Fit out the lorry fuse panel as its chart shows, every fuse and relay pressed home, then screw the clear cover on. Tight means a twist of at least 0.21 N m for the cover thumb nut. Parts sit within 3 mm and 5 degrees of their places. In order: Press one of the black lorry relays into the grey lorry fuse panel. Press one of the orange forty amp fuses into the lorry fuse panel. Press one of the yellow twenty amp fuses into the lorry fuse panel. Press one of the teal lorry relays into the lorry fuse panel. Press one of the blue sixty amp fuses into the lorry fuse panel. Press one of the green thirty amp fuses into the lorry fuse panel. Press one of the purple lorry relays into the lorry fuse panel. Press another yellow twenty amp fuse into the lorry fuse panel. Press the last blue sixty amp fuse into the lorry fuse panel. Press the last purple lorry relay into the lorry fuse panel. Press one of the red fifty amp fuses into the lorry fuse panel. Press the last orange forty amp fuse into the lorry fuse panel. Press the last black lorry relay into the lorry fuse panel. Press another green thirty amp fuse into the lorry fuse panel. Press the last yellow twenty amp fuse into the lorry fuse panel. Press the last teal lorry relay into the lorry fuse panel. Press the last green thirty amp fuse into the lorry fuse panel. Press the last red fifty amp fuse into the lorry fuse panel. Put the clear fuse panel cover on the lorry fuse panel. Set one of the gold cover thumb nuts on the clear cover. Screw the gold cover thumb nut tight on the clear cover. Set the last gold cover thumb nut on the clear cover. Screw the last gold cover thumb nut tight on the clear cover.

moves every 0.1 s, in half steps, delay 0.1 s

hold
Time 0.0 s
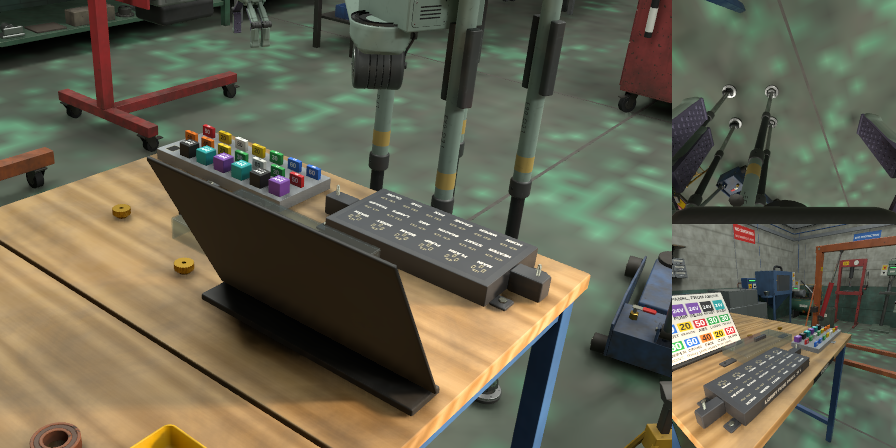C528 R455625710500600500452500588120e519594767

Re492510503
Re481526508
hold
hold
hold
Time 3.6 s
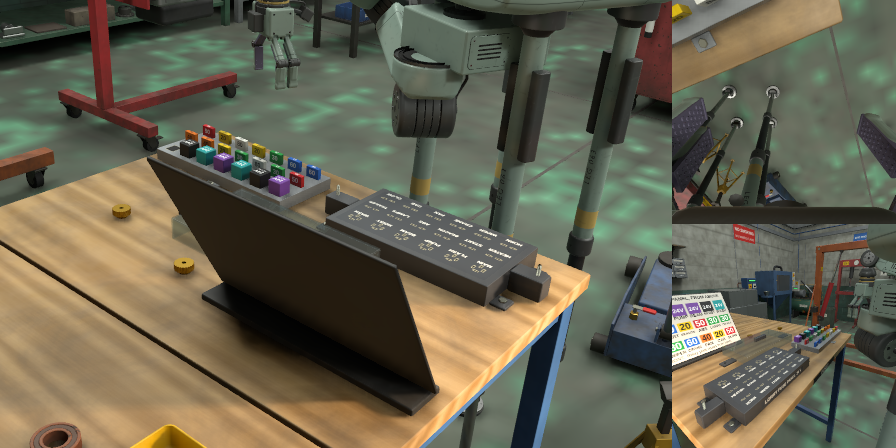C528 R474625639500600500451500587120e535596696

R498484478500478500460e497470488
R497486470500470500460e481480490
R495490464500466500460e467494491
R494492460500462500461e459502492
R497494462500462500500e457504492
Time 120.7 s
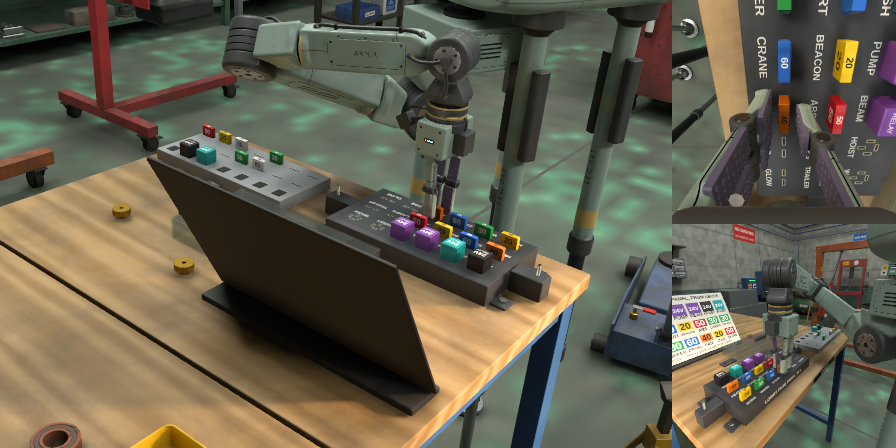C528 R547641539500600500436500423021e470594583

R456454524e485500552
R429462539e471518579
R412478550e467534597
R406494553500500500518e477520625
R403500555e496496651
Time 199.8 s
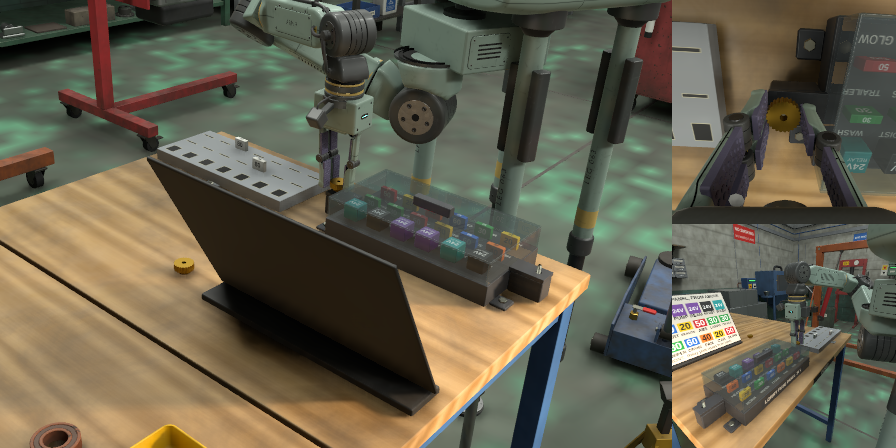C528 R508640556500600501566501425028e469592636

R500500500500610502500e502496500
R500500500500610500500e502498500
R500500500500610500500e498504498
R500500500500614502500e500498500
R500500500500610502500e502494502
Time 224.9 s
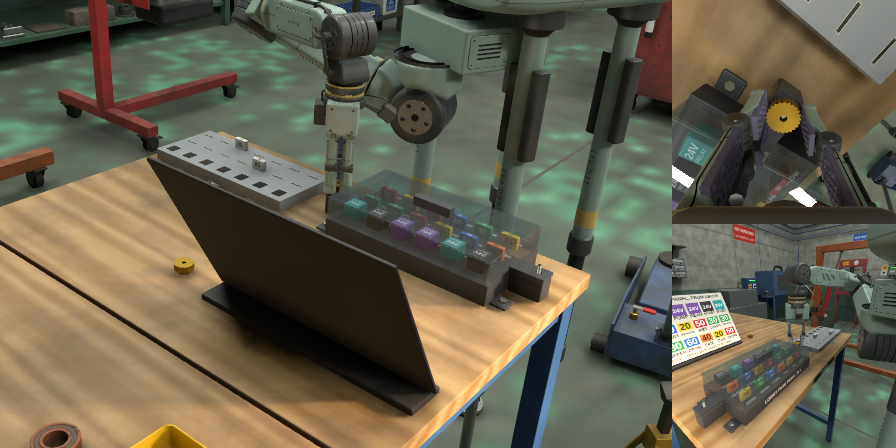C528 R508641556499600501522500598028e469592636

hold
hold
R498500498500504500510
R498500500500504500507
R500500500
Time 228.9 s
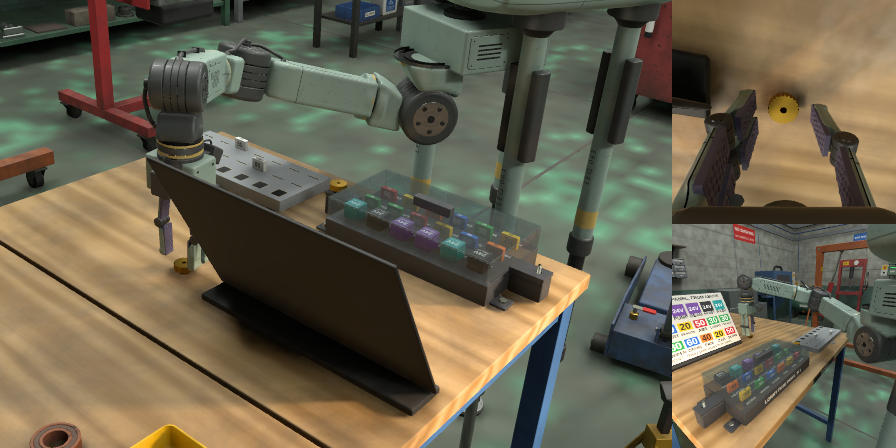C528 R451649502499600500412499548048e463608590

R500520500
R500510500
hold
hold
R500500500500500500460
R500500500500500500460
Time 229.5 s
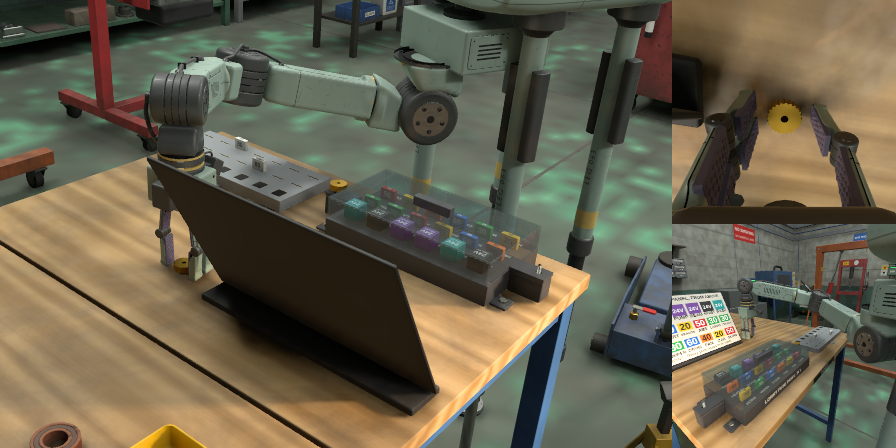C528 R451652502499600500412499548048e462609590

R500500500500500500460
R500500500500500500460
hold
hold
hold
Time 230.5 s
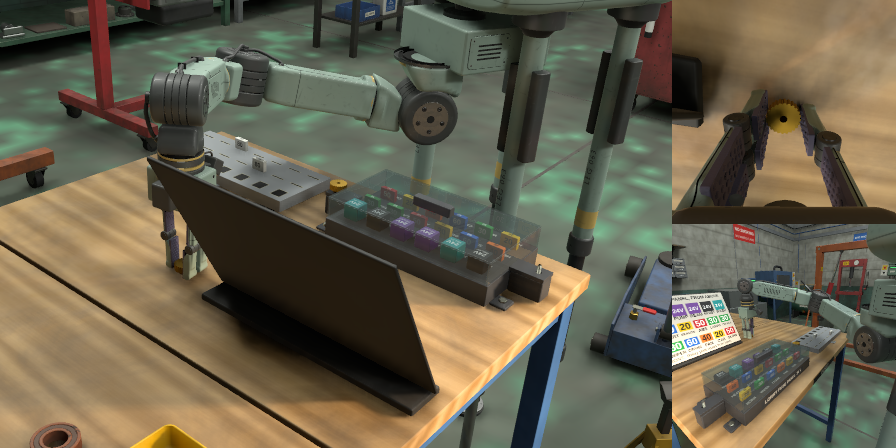C528 R451652503499600500412499548028e463609590

R506454499500496500500
R518428500500492500500e511462491
R536418499500484500500e515454491
R554420497500474500500e515458489
R568434496502466500500e515468487
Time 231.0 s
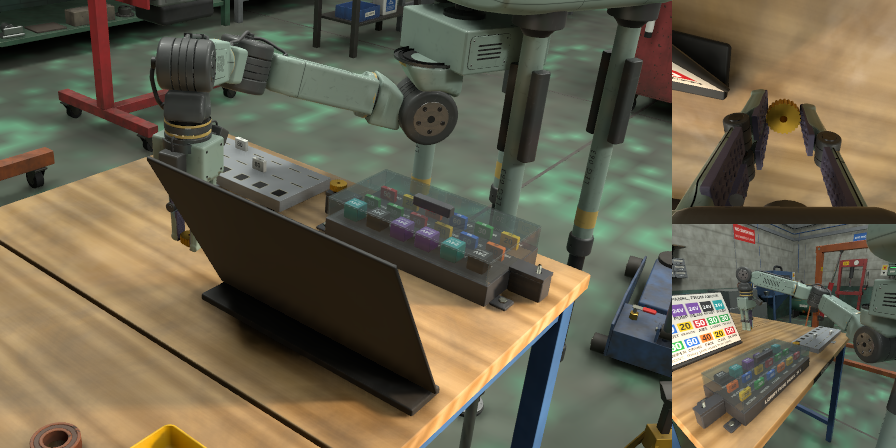C528 R457635502499600499408499540028e465600588

R572452495502464500500e513474487
R574468495500462500500
R574480495500464498500
R574490495502464498500
R576496495502462500500
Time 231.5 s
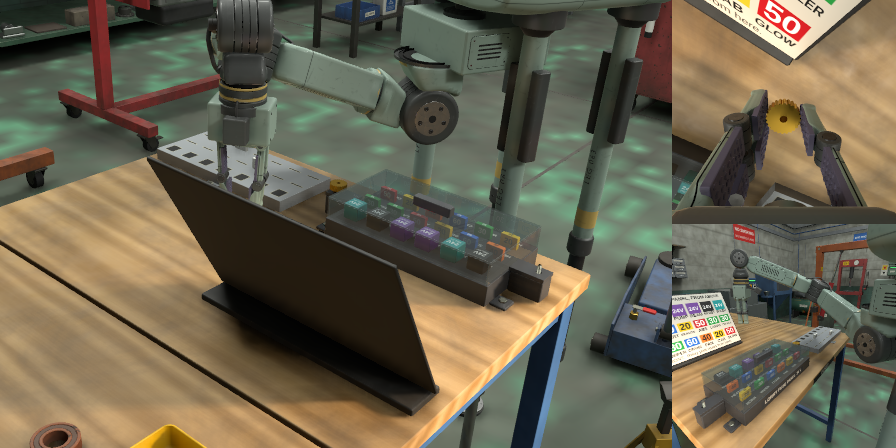C528 R476625501499600499400499507028e468597585

R574498495500462500500e507498485
R574500497500464498500e506498483
R574500497500464498500e508500477
R574500495500464500500e512484483
R574500495500464500500e517474484
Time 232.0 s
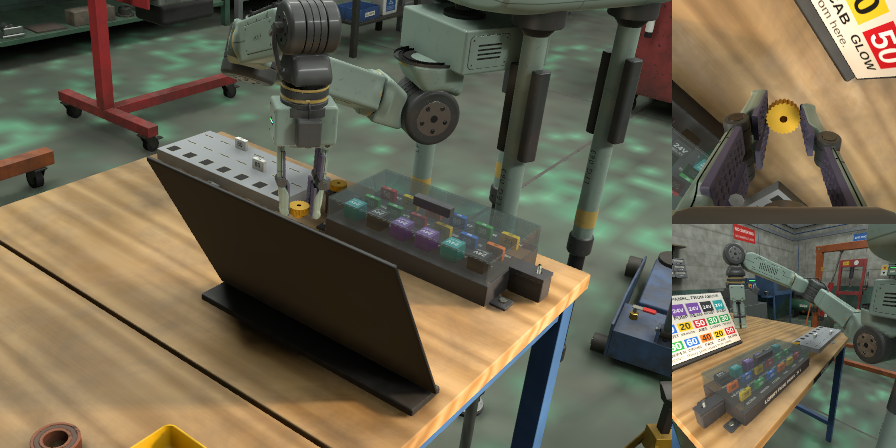C528 R497625500499600499404499471028e470595580

R572498497502464498500e516484480
R574500495502462498500e515496470
R574500495500464500500e515500466
R574500495500464500500e517502464
R576500495500462500500e519502464
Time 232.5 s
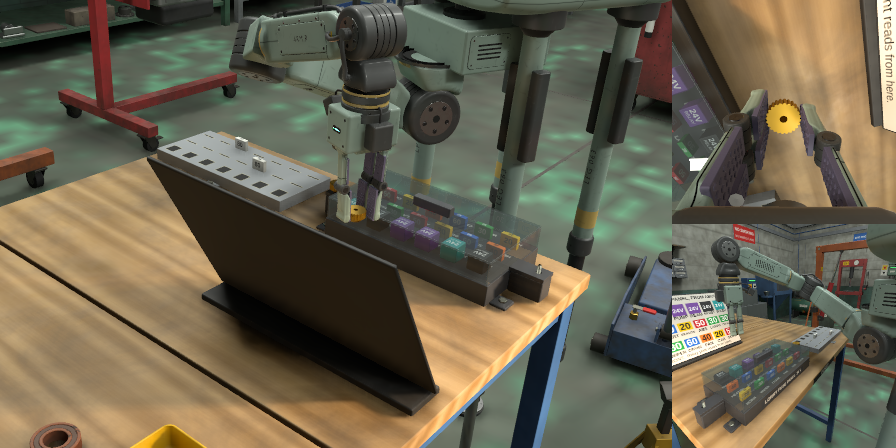C528 R517625500499600500419499441028e475593573

R574500495500464498500e522502460
R574500497500464498500e523502462
R574500497502464500500e526500459
R574498495500464500500e530500457
R574500495500464500500e532502457
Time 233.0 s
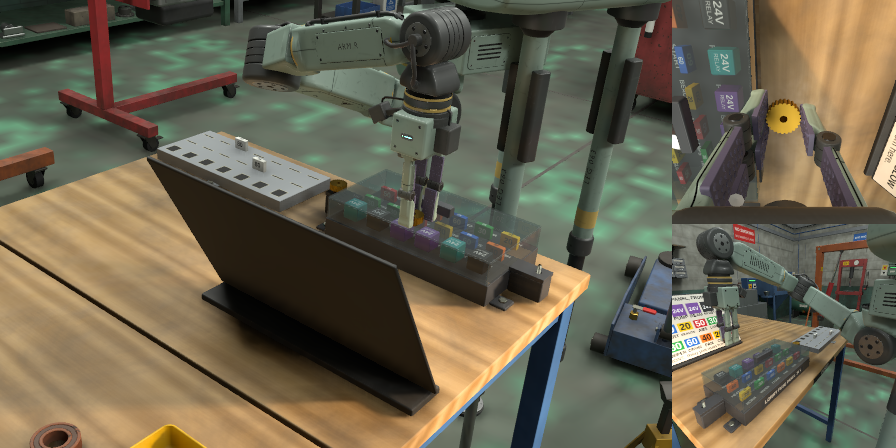C528 R538625499499600500444500417028e482593561

R572500495500464498500e534502459
R574500495500462498500e536500458
R576500495500462500500
R572500495500464500500
R572500497502464498500
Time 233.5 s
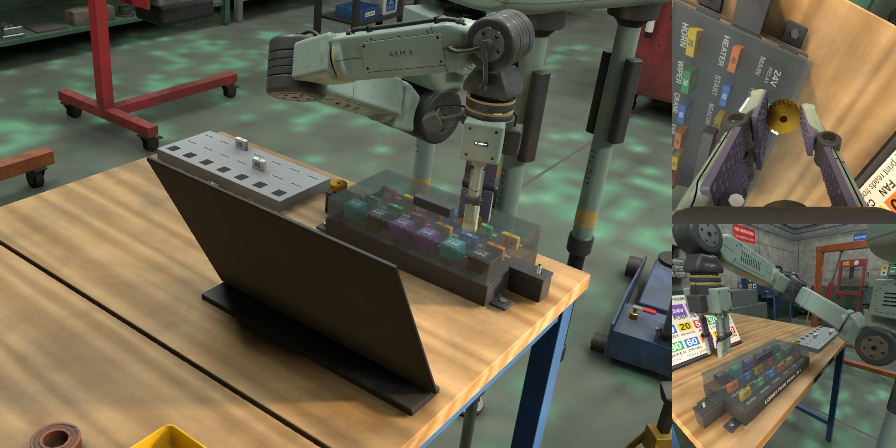C528 R558625498499600500476500403028e493593550

R574500497502464498500
R576502495500464500500e549500463
R570512496500466500500e545502468
R558524497500470498500e534512473
R540536498500480498500
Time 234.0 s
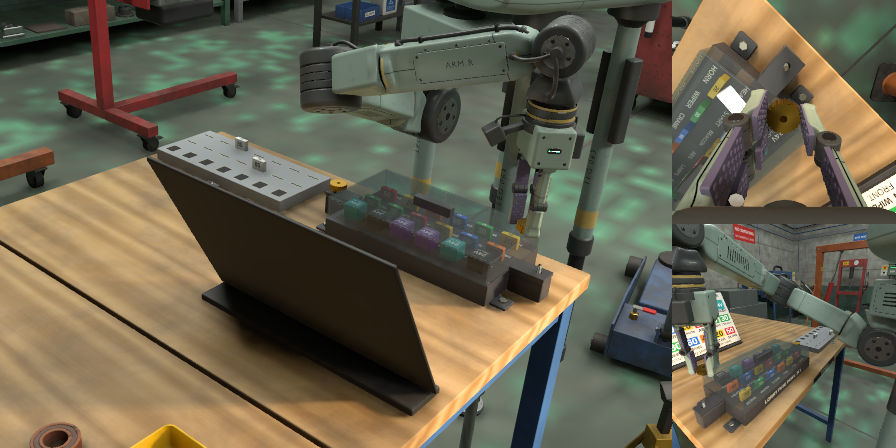C528 R577627497499600501509501400028e505595540

R518546498
R506540499500498500500
R500526500
R500514500
hold
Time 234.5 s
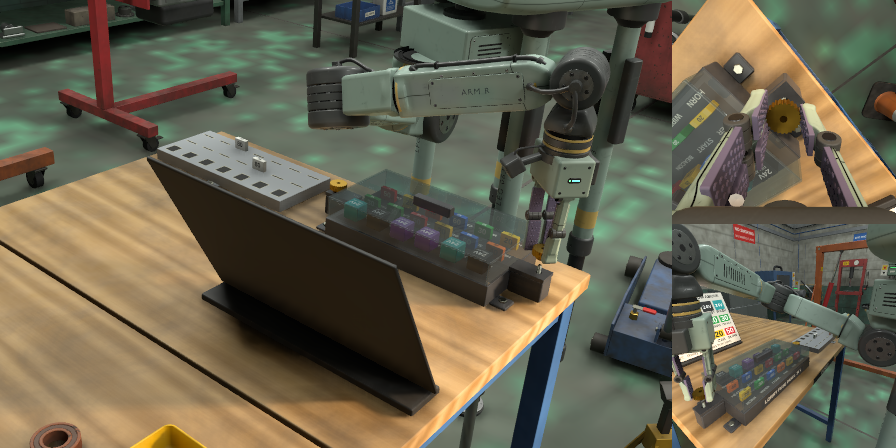C528 R581636497500600501516501401028e505600538

hold
hold
R500504500
R500508500
R498512500
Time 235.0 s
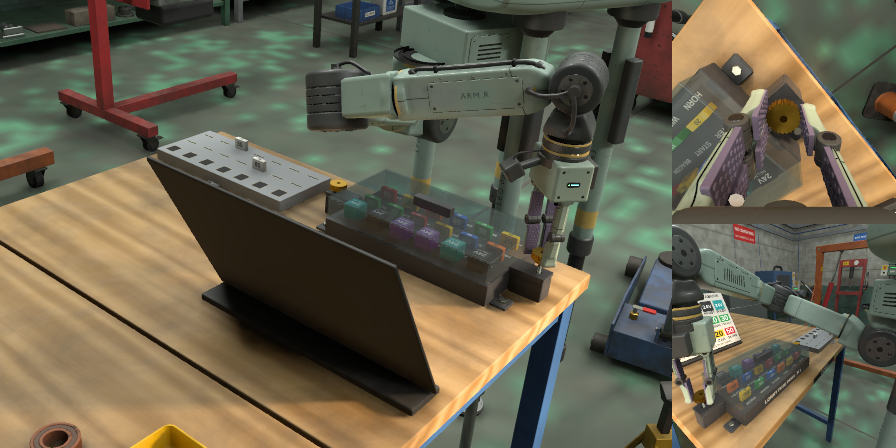C528 R581637497500600501516501401028e505600538

R500512500
R500508500
hold
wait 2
R500502500
R500506500498506500500
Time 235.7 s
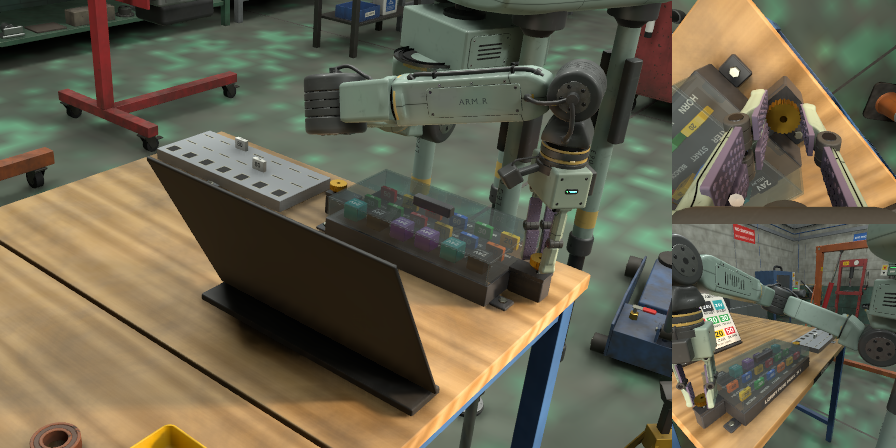C528 R581639497500600501516501401028e504602538

R500506500498542500500e495486509
R500502500500582500500
R500502500500600500500e499470512
R500502500500602500500
R500502500500602500500e501468514
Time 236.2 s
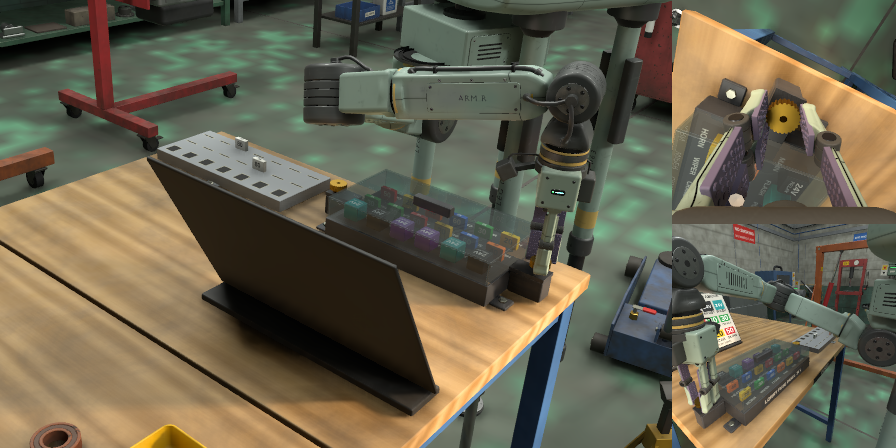C528 R581640497500600500457500410028e504596540

R500502500500602500500
R500500500498604500500e500490504
R500500500498602500500
R500500500500604500500e502500500
R502500500500604500500e502500500
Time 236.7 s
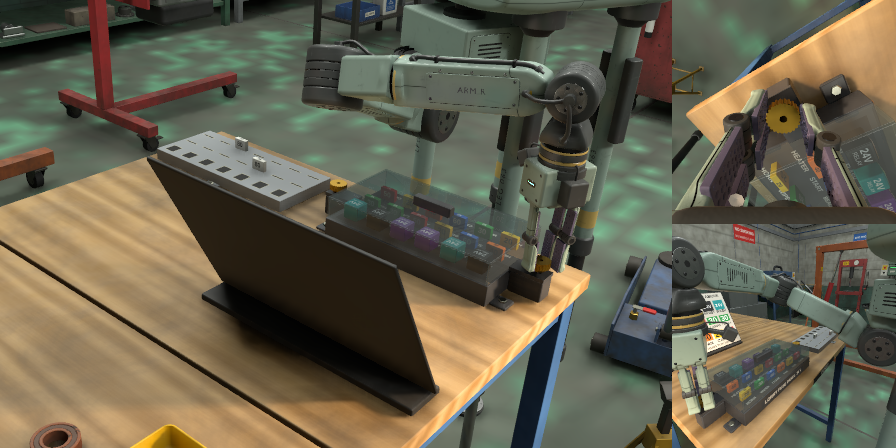C528 R581640497500600500402500483028e504592542

R502500500498604502500e502496500
R502500500498602502500e502502498
R502500500500602500500
R502500500500604500500e502504498
R502500500500602502500
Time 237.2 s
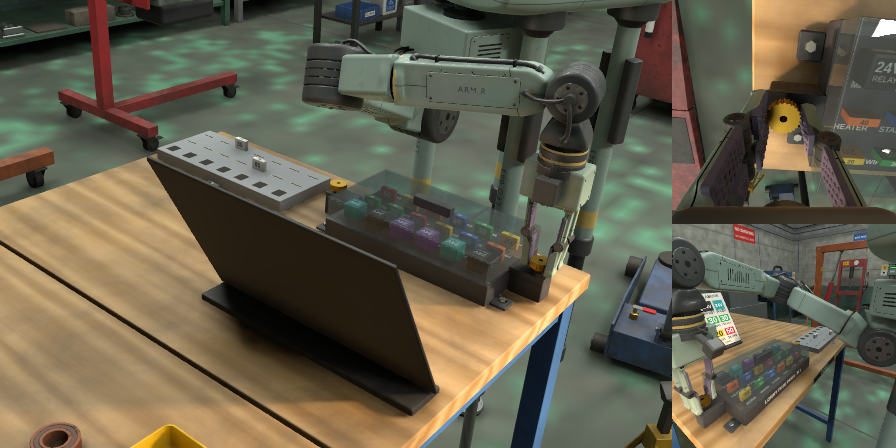C528 R581640497499600500430499571028e504592542

R502500500500604500500
R502500498498600500500e502496500
R502500498500594500500
R502500498500562500500
hold
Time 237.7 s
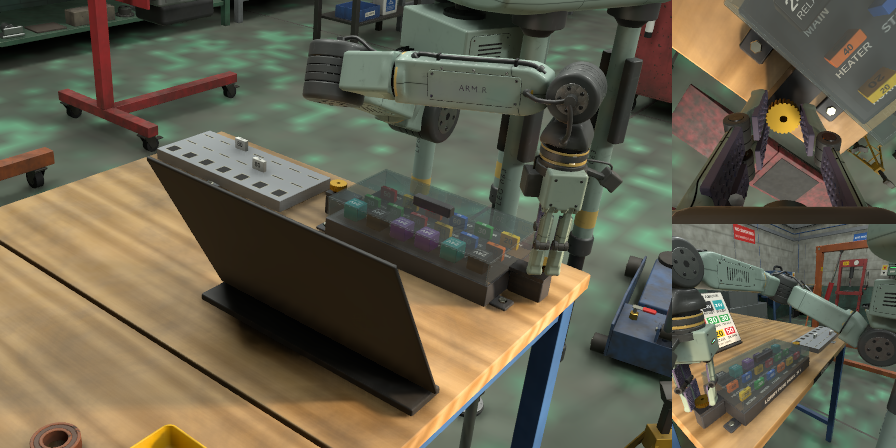C528 R581640497499600501513499599028e504590543

hold
hold
R502500498500500500510
R502500498500500500508
hold
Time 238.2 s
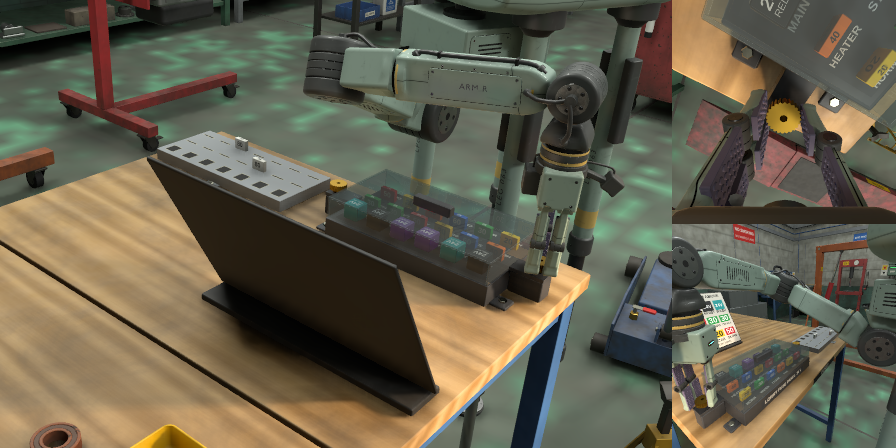C528 R581640497499600501517499598034e505590543

hold
R500500500500474500500
R500500500500430500500
R500500500500400500500
R498500500500390500500
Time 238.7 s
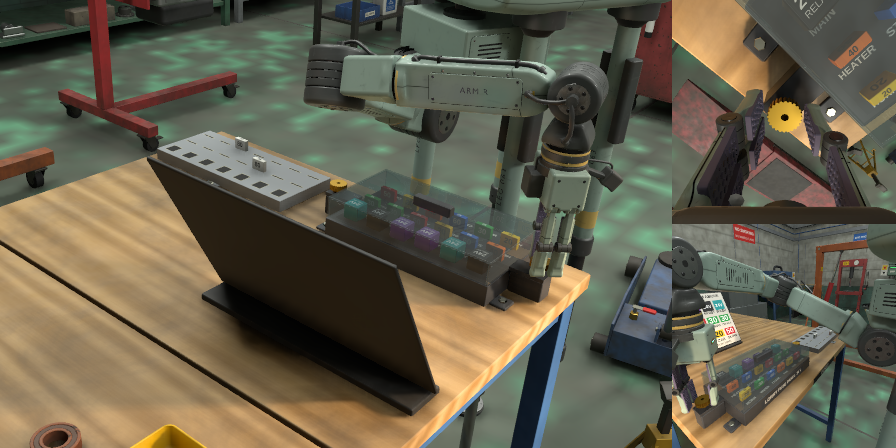C528 R581640497499600500473499596036e504595541

R500500500500390500500e497532488
R500500500500388500500
R500500500502388500500e501524490
R500500500502390500500e500500500
R500500500500390500500e498498502
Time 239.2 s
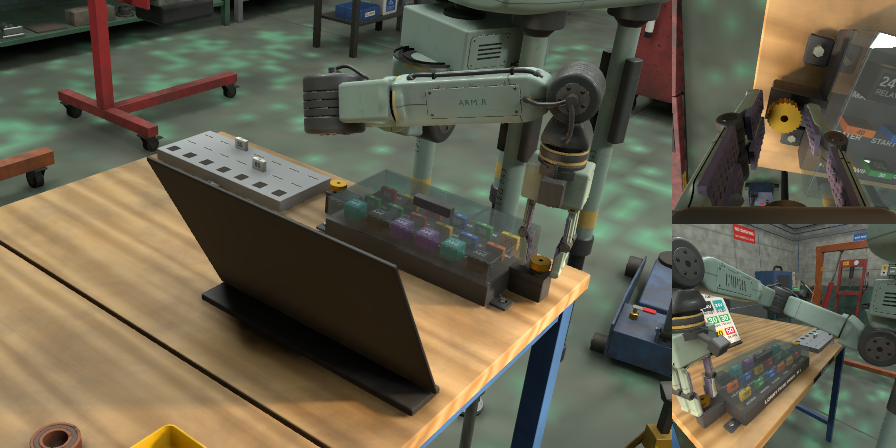C528 R581640497500600500403500526036e504601538

R500500500500390500500e500500500
R500502500502390500500e500496502
R500500500500390500500
R500498500500390500500e500500500
R500500500500388500500e500494502
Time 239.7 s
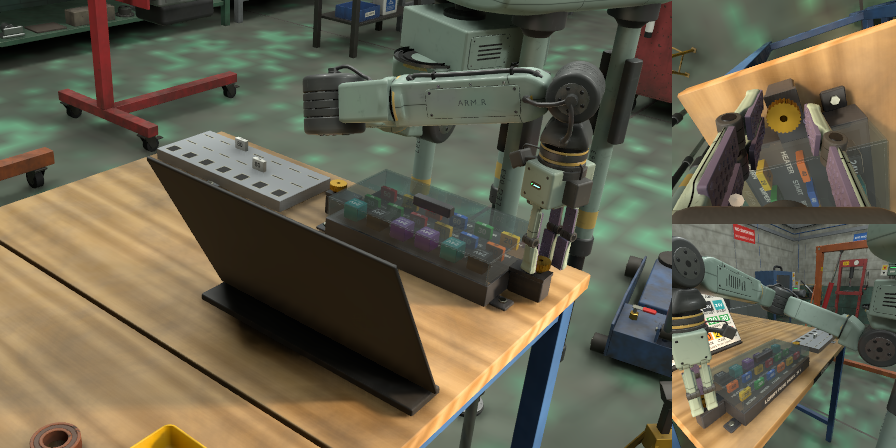C528 R581640497500600500429500430036e504602538

R500500500500388500500e500494502
R500502500502390500500e500494502
R500500500502388500500
R500498500500388500500e500500500
R500500500500390500500e500494502
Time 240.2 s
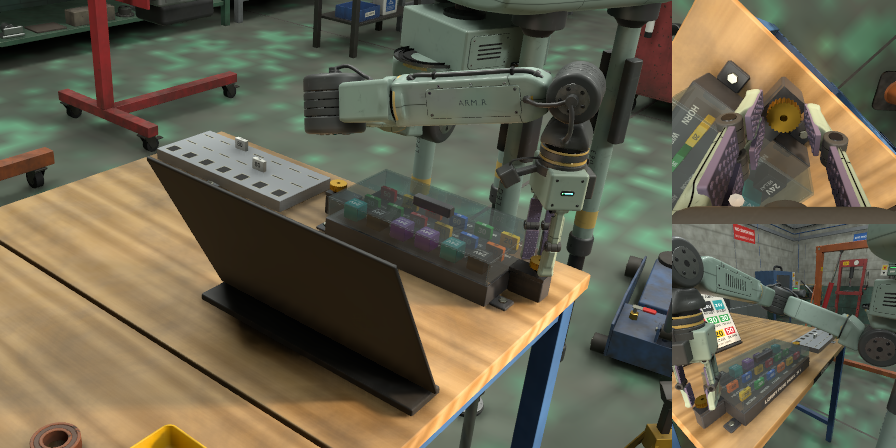C528 R581640497500600501525501403036e504601538

R498500500500388500500e500504498
R500500500502390500500e498498502
R500500500502388500500e500500500
R500498500500392500500e500502500
R500500500500388498500e498498502
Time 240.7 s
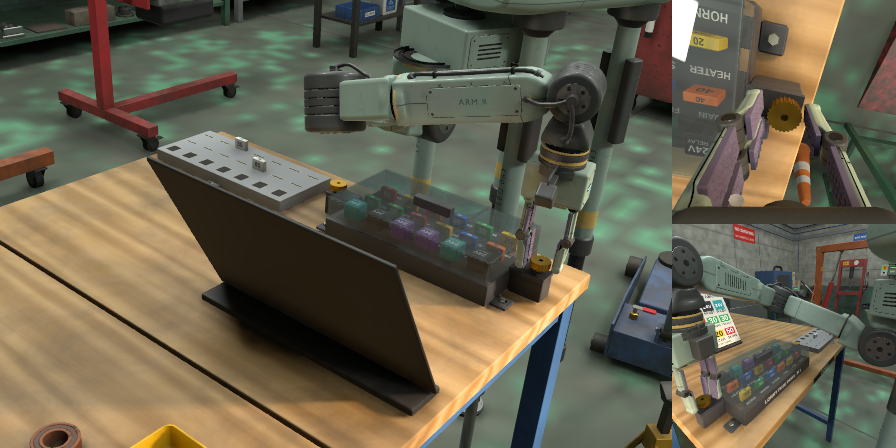C528 R581640497499600501596501472036e504601538

R500500500500388500500e500500500
R500500500500390500500e500492502
R500502500502390500500e500500500
R500500500502390500500
R500500500500416500500e501520492
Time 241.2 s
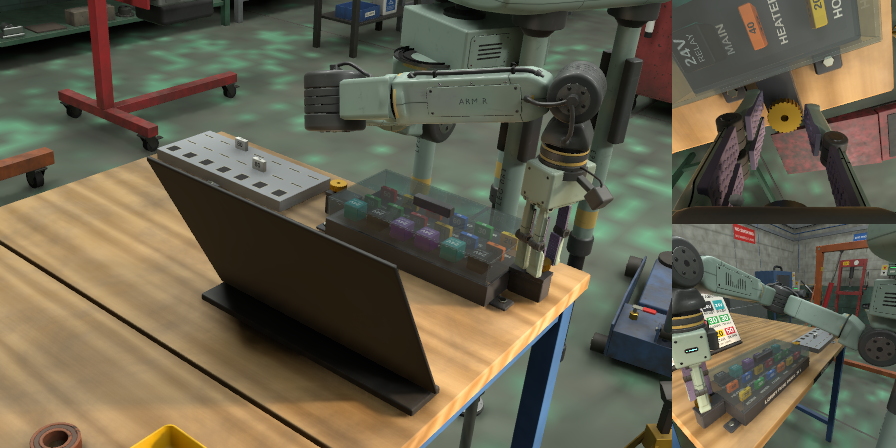C528 R581640497499600501579500561036e504601538

R500500500500456500500
hold
hold
R500500500500500500464
hold
hold
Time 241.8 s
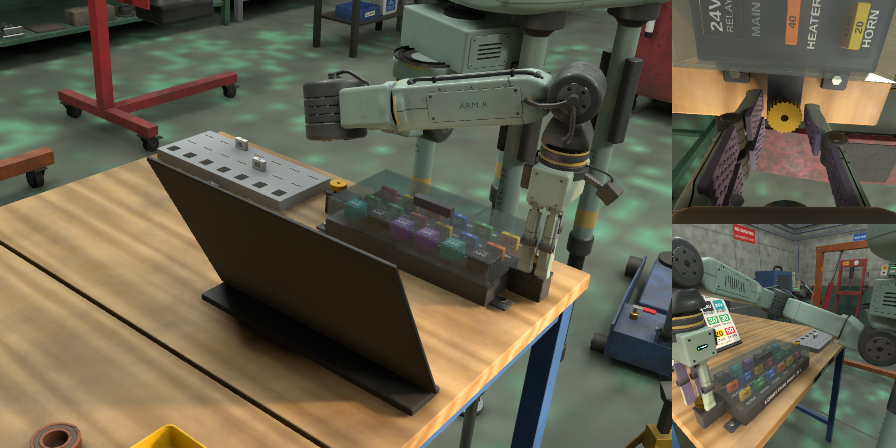C528 R581640497499600501558500581035e504603537

hold
hold
hold
hold
hold
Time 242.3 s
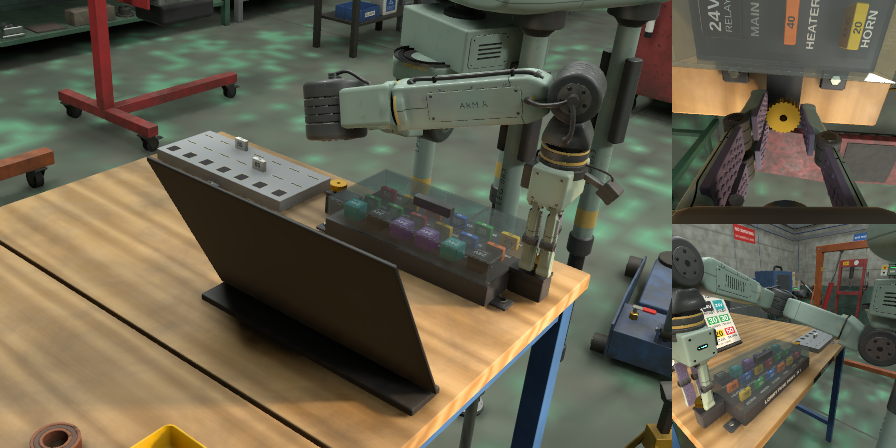C528 R581640497499600501558500582028e504603537

R498500498500526500500
R498500498500570500500e499480508
R498500498498602500500
R498500498498610500500e497468514
R498500498500610500500
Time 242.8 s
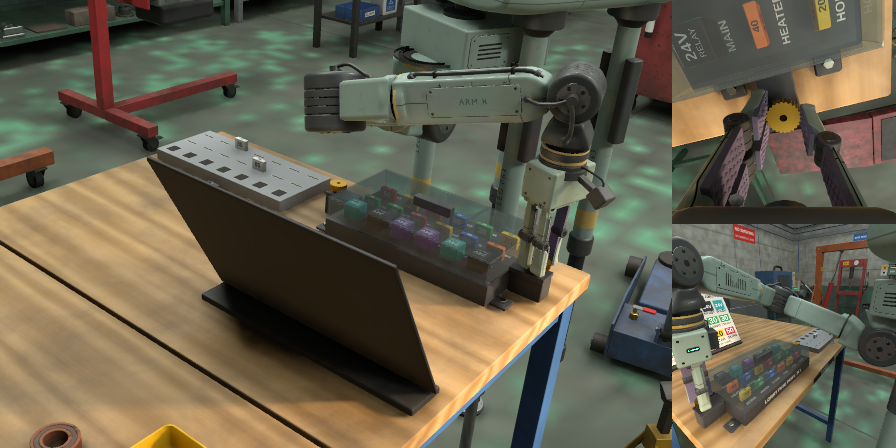C528 R581640497500600501592500540028e504599539

R498500498500614502500e499464516
R498500500498612502500
R498500500498610502500
R498500500500612502500e500490504
R498500500500616502500e500498500
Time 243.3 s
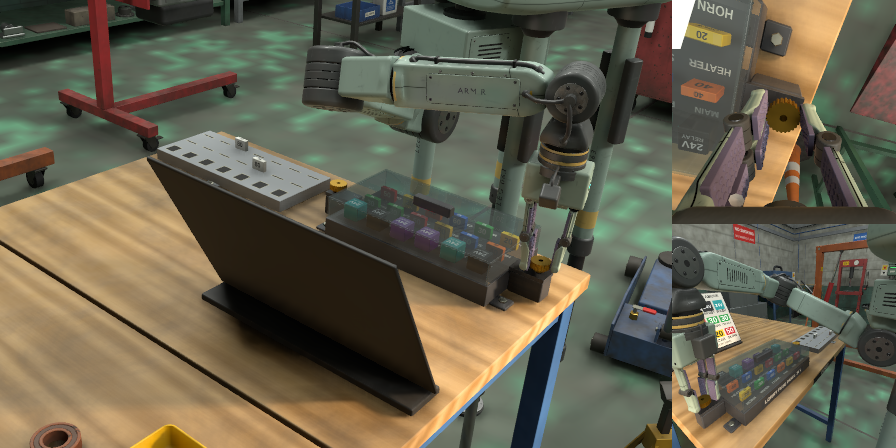C528 R581640497500600501581500441028e504592542

R498500500500612502500e500502500
R498500500500614502500
R498500500500612502500e500500500
R498500500500612502500
R498500500500612502500e500504498
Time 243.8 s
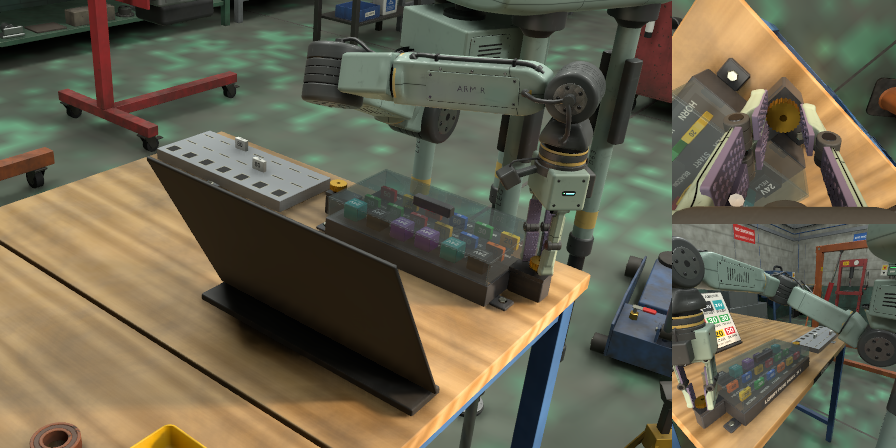C528 R581640497500600500489500401028e504592542

R498500500500610502500
R498500500500612500500e500508496
R500500500500612500500
R500500500500612502500e502500498
R500500500498612502500
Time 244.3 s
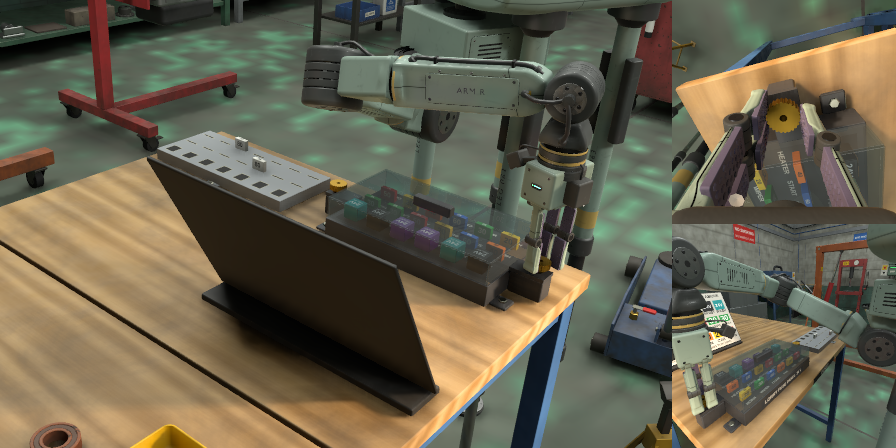C528 R581640497500600500409500459028e504592542

R500500500498610502500e500504498
R500500500500610502500
R500500500500612502500e502498500
R500500500498610502500e502500500
R500500500498612502500
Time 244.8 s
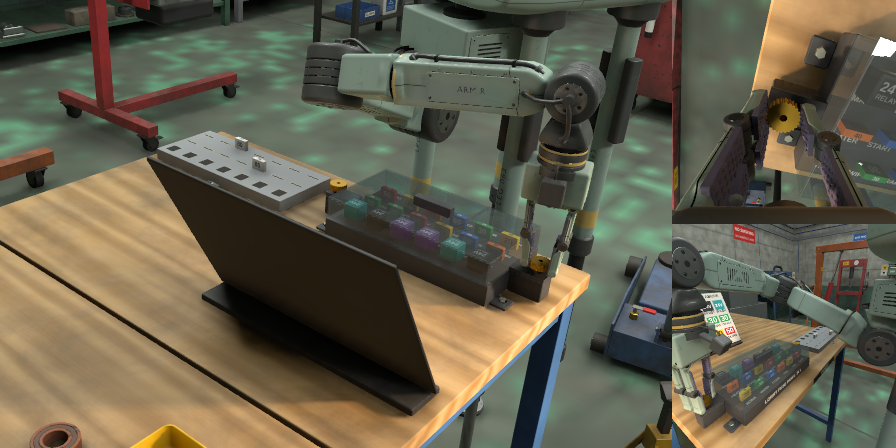C528 R581640497500600500418500558028e504592542

R500500500500612502500e502500500
R500500500500612500500
R500500500500610500500
R500500498500584502500
R500500498500544502500
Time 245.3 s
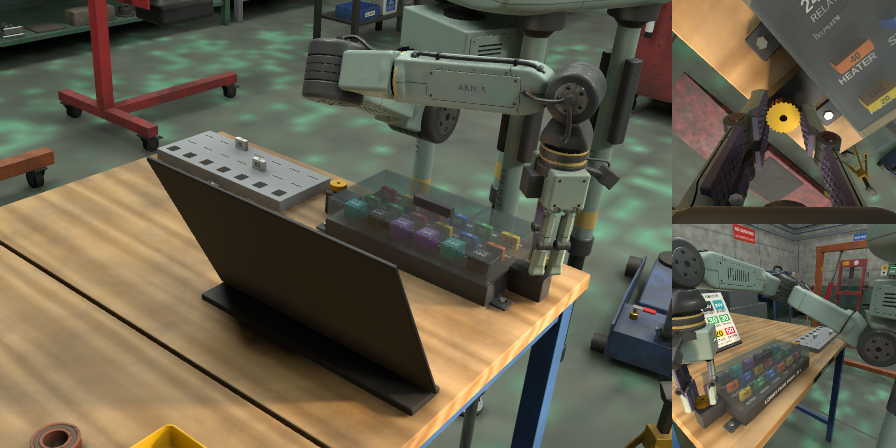C528 R581640497499600501506499600028e504589544

hold
hold
R500500498500500500510
R500500498500500500508
hold
